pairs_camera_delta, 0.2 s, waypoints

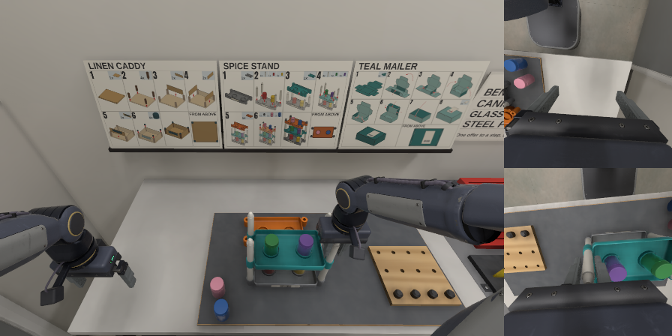R 218 221 628, 0 75 66, -100 0 0, 25. L -347 270 557, 0 75 66, -100 0 0, 110. Base. Head 0 41. Camera 787, 0 -75 -66

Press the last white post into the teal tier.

R: position x=+0 y=+0 z=+0 rotation rx=+0.1 ry=+0.0 rz=+0.1 grip=+11 | L: position x=+0 y=+0 z=+0 rotation rx=+0.1 ry=+0.0 rz=+0.0 | base forward=+0 left=+0 turn_left=+0.0 | head pan=-0.2 tilt=+0.1
